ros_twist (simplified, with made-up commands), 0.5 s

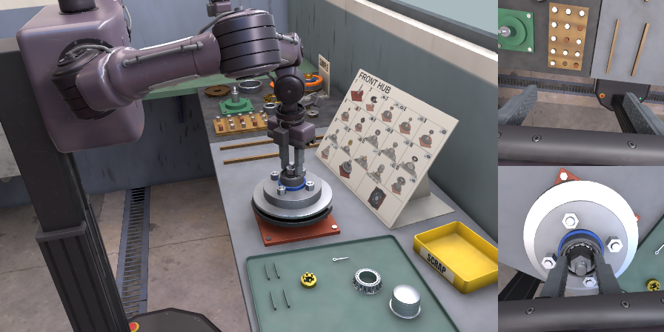R 460 -114 156, 0 0 -100, 53 -85 0, 33. L 403 435 344, 0 0 -100, 0 -100 0, 110. Base. Camera 199 -1010 705, 15 85 -50, 98 -21 -7

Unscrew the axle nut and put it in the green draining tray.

right_twist: {linear: {x: 0.000, y: 0.000, z: 0.000}, angular: {x: 0.00, y: 0.00, z: -2.01}}
right_gripper: {position: 0.033}
left_twist: {linear: {x: 0.000, y: 0.000, z: 0.000}, angular: {x: 0.00, y: 0.00, z: 0.00}}
left_gripper: {position: 0.110}
cmd_vel: {linear: {x: 0.000, y: 0.000}, angular: {z: 0.000}}
